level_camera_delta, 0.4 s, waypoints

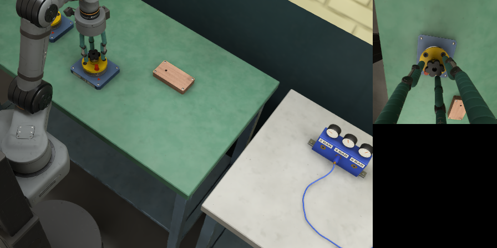R -213 1303 1141, -1 100 0, -27 0 96, 54. Base. Camera 1401, 8 83 55, 100 -9 0

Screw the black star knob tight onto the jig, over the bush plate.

R500500500500398501500 B500500500
